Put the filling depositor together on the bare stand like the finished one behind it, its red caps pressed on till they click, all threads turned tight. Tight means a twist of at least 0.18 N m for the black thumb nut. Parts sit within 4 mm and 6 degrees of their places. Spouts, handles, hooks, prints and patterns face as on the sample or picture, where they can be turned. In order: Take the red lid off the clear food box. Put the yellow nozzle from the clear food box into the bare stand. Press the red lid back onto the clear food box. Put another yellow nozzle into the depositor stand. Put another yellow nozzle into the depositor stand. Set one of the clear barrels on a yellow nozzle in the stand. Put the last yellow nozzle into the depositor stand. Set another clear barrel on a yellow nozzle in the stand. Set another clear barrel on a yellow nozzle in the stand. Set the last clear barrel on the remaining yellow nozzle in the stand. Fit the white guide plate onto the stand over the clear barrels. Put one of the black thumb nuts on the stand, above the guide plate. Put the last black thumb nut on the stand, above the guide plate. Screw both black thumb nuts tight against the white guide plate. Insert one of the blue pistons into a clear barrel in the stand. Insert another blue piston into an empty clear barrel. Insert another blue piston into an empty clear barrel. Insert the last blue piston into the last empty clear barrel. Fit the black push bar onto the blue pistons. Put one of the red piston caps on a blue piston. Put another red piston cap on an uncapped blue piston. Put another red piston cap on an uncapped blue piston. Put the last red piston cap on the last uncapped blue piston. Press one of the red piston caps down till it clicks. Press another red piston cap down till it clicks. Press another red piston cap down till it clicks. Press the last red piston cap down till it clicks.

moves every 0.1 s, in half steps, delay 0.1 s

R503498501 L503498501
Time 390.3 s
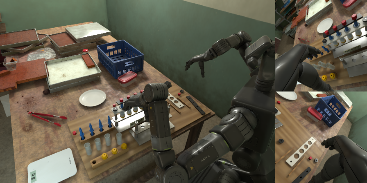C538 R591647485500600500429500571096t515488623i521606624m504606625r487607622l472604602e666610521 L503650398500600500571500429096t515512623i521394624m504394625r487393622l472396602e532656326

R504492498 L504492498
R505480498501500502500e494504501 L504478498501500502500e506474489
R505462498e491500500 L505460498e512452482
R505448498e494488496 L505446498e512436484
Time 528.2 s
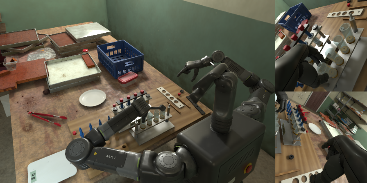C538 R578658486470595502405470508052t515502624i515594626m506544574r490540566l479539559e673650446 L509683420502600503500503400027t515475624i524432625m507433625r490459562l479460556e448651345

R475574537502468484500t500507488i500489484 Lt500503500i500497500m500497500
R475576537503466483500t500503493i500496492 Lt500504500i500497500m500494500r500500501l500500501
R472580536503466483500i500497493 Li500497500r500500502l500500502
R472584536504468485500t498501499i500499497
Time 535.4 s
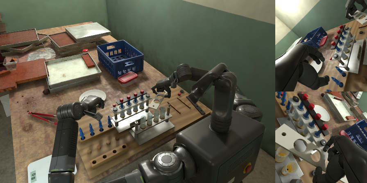C538 R536672454500600500413500550028t516518607i516577608m506545563r490543556l478541551e629650464 L454654404509594533474534410040t515480624i524426625m507426625r490460566l479461560e450644296

R466502428500542500500
R463506427500542500500e396472493
R467516429500540500500e402456486
R471528439500536500500e417450484
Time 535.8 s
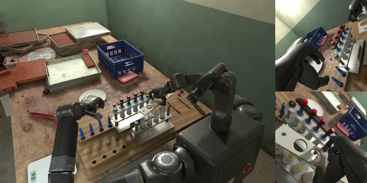C538 R529673439500600500431500573028t516518607i516577608m506545563r490543556l478541551e610647463 L454654404509594533474534410040t515480624i524426625m507426625r490460566l479461560e450644296

R479536452498528501500e435462483
R491526474498516501500e465480489
hold
hold
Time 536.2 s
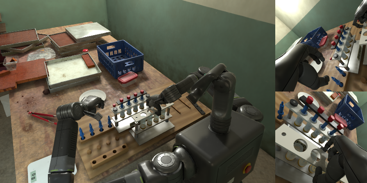C538 R524679430500600500447500585028t516518607i516577608m506545563r490543556l478541551e597640461 L454654404509594533474534410040t515480624i524426625m507426625r490460566l479461560e450644296

hold
hold
hold
hold
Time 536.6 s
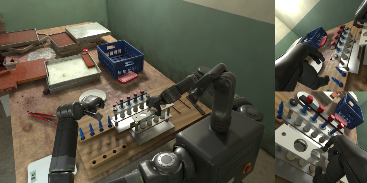C538 R524679430499600500447500585028t516518607i516577608m506545563r490543556l478541551e597639461 L454654404509594533474534410040t515480624i524426625m507426625r490460566l479461560e450644296

R503496501
hold
hold
R504498498504502498500e495488498
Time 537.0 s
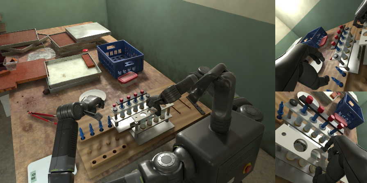C538 R524679430499600500447500585028t516518607i516577608m506545563r490543556l478541551e597639461 L454654404509594533474534410040t515480624i524426625m507426625r490460566l479461560e450644296

R505500496505502496500e489480496
R505502496e491478495
R504506498e499482498
R503504501e501482497
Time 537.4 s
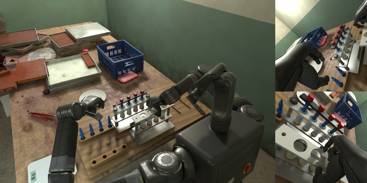C538 R524680429501600502448499585028t516518607i516577608m506545563r490543556l478541551e596637460 L454654404509594533474534410040t515480624i524426625m507426625r490460566l479461560e450644296

R503504501e501482497
Re501480497
R502502499
hold
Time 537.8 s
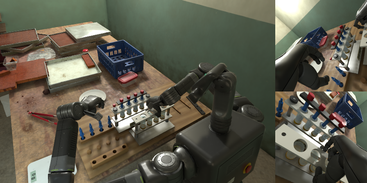C538 R524681430501600502448499585028t516518607i516577608m506545563r490543556l478541551e597633460 L454654404509594533474534410040t515480624i524426625m507426625r490460566l479461560e450644296

Re497492497
hold
hold
hold
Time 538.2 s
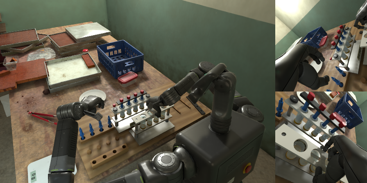C538 R524681430501600502448499585028t516518607i516577608m506545563r490543556l478541551e597631460 L454654404509594533474534410040t515480624i524426625m507426625r490460566l479461560e450644296

R504500498
R504504498
R503508501
R503508501
R502506499
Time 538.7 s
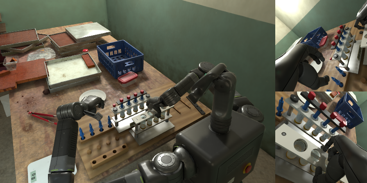C538 R524682429501600502448499585028t516518607i516577608m506545563r490543556l478541551e597632460 L454654404509594533474534410040t515480624i524426625m507426625r490460566l479461560e450644296

R502506499
R502506499
R503506501
R504506498
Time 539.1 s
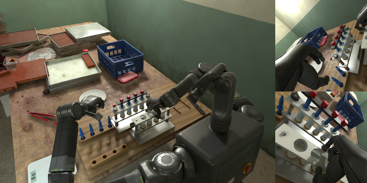C538 R524684430501600502448499585028t516518607i516577608m506545563r490543556l478541551e596633460 L454654404509594533474534410040t515480624i524426625m507426625r490460566l479461560e450644296

R504506498
hold
hold
hold
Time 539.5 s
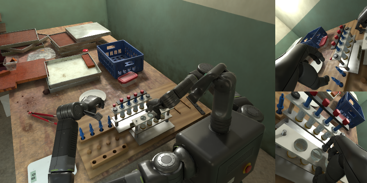C538 R524686430501600502448499585028t516518607i516578608m506545563r490543556l478541551e596634460 L454654404509594533474534410040t515480624i524426625m507426625r490460566l479461560e450644296

Rt500504499i501495499
Rt499500500i500499500
Rt500499500i500501500
Rt500498500i500502501
Rt500498501i499502503
Rt499497502i499502504
hold
Rt500498502i500499500m500499505r500500503l500500503
Rt500499501i500499499m500498507r500499504l500499503
Rm500498507r500498507l501498506
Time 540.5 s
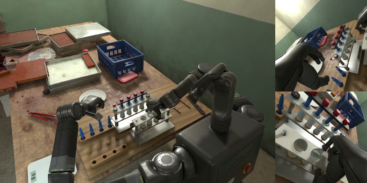C538 R524685430501600502448499585034t515514609i515581612m506544564r490543557l478541552e596634460 L454654404509594533474534410040t515480624i524426625m507426625r490460566l479461560e450644296

Rm500500506r500499504
Rm500501504r500501503l500500503
Rm500501503r500500502l500500502
Rr500500502 L508496503500498500500
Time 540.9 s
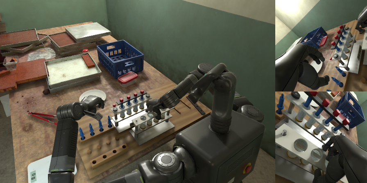C538 R524686430501600502448499585034t515513610i515580611m506543573r490541563l479539557e596634460 L454654404509594533474534410040t515480624i524426625m507426625r490460566l479461560e450644296

R502490499 L535482524497488499500t500495500i500502500m500503500r500500499l500500499
R503480501r500499501l501500501 L568470549494476501500t500499500i500501500m500501500r500499500l500499500
R506456504r500499501 L591472567490468502500t500495499i500503499m500503499r500500499l500500499
R516438511503498501500 L598484573490464502500t500502500i500499500m500499500r500500501l500500501e478490604
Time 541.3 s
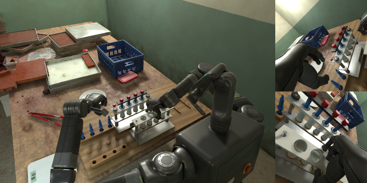C538 R524684429501600502448499585034t515513610i515580611m506544574r490541565l479539559e596633460 L460651409507595532481533407036t515478624i524427625m507427625r490460566l479461559e448644301

R539432529503490503500 L596494574492464501500i500499500m500499500e485482614
R563442549506482504500 L594500570494464501500e495480627
R580450563507478506500 L597504571493464499500
R586458567508476508500 L598508573491462500500r500500499l500500499
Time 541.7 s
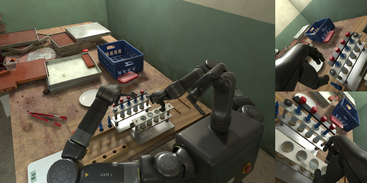C538 R531672435500600504443497582034t515513610i515580611m506544574r490540566l479539559e608628462 L478650423499596526503526404037t515479624i524427625m507427625r490460567l478461560e445641324

R587462569506476508500 L596512574490462498500
R585464569505476507500e660516482 L593516573492464497500
R587466569507476506500e656518466 L592520571492466497500l501500500
R587466569508476508500e652524453 L592522569492466497500
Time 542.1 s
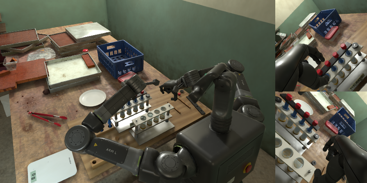C538 R547665449494600508430490571034t515513610i515580611m506544574r490540566l479539559e638630462 L496653437495598519528520406038t515480624i524427625m507427625r490460566l478461559e451637354

R588472570506474508500e642530440 L592528569492464497500e586480626
R586472571506474508500 L590532570492466497500
R588474570506476508500 L588536566494466496500e598480599
R587474569506476508500 L585544563493468494500e599464581
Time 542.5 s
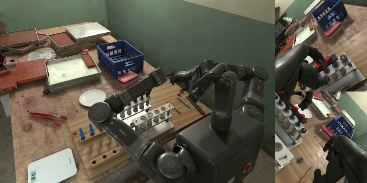C538 R566658465486598511419482556034t515513610i515580611m506544574r490540566l479539559e672636447 L516659453493599511552513416038t515480624i524427625m507427625r490460566l479461559e472633384

R586476571506476508500 L580548563496468495500e604470572
R585476569506474508500 L577552560496470495500e606480562
R585480569504474509500 L573566555496472495500e606502556
R586480571504474509500 L566572552496474495500e602518547
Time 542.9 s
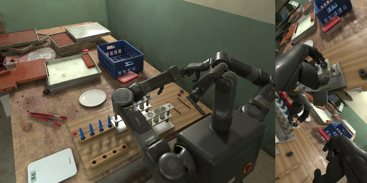C538 R582655478479597511413477543034t515513610i515580611m506544574r490540566l479539559e682639438 L531669464494600506568508427038t515480624i524427625m507427625r490460566l479461559e488628394

R586484571504474509500 L556586543498478495500e590548541
R586490571504474509500 L546594534498482495500e575568530
R583500568503476507500 L529604522500488496500
R575510561503478507500 L516608511
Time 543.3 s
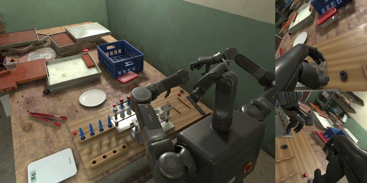C538 R601652494470595508408469525034t515513610i515580611m506544574r490540566l479539559e686640433 L544688474497600501580503440038t515480624i524427625m507427625r490460566l479461559e508639403

R547510538502484505500 L505608502502498499500e521580502
L501598497e516582497
R501498497 L500562496e512558497
L498524496e506526499
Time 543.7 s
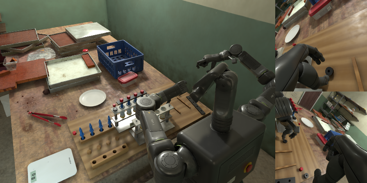C538 R609654501466594506408465516034t515513610i515580611m506544574r490540566l479539559e685640434 L545707476498600502581503441038t515480624i524427625m507427625r490460566l479461559e511651403

hold
hold
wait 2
R497496497 L497496497
R494496496 L494496496
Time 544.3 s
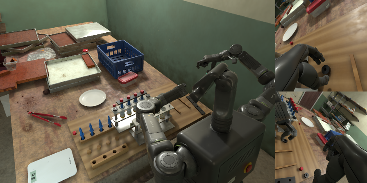C538 R609654501466594506407466516034t515513610i515580611m506544574r490540566l479539559e685640434 L545710475498600502581503441038t515480624i524427625m507427625r490460566l479461559e511654403

hold
hold
hold
L501512497
L501526497t500498500i500502500m500503500
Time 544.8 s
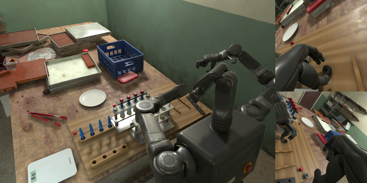C538 R609654501466594506407466516034t515513610i515580611m506544574r490540566l479539559e685640434 L544710475498600502581503441038t515480624i524427625m507427625r490460566l479461559e510654403

L500528496t500492500i500507500m500505500e510528498
L501516497t500491500i500509500
Lt500497500i500504500m500505500
Lt500497500i500504500m500505500
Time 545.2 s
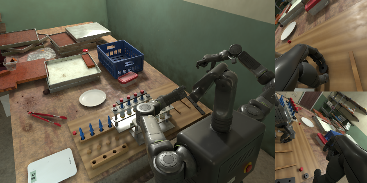C538 R609654501466594506407466516034t515513610i515580611m506544574r490540566l479539559e685640434 L545715475498600502581503441025t515473624i524434625m507431625r490460566l479461559e511658402

Lt500501500i499500500m499500500
Lt502484495i499508498m499506497r500500499l500500499
Lt504468488i498515495m499513494r500500497l500500497
L498480496t505461482i498520493m500518492l501500497
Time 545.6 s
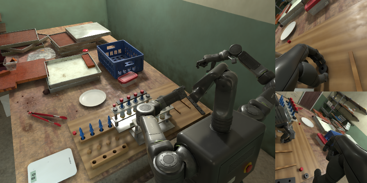C538 R609654501466594506407466516034t515513610i515580611m506544574r490540566l479539559e685640434 L545715475498600502581503441022t515472624i523435625m506434625r490460566l479461559e511658402

L498448496t504464483i497521492m500517492r500500497
L495416493500498500500t504466484i496522492m500518492r500500497l501499498
L492398486500496500500t503470486i496519493m499516493l500500498
L482394475500494500500t503474489i497516495m499513495r500500497l500500498e477430503
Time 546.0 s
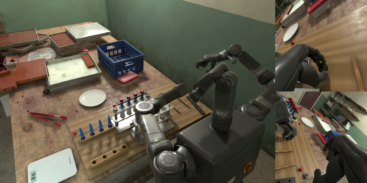C538 R609654501466594506407466516034t515513610i515580611m506544574r490540566l479539559e685640434 L545707475498600502581503441018t515468623i525435625m506435624r490460562l479461556e509655403

L473396464500490500500t502478492i497513496m499511497l500500498e468416497
L464404453498486501500t501482494i498511497m500509497r500499497l500499498e460406489
L458412440498484501500t501485495i498510497m501508497l500499498e454408479
L450424430500482500500t501487496i498509497m501506497e451412473
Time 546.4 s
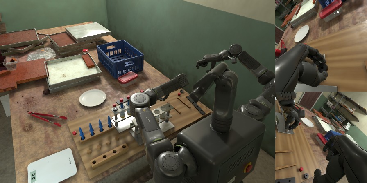C538 R609654501466594506408466516034t515513610i515580611m506544574r490540566l479539559e685640434 L540687469498600502584503446019t515469624i524435625m505435625r490460559l479460553e503639402

L445434426500478500500t501489497m500506498r500499499l500499499e447420464
L442448418498476501500t501486496l500499499e448420457
L439456416498476501500t501483494i498511497m500507497r500499499e451414449
L436464415500476500500t502480494m500508497r499499499l500499499e457408442
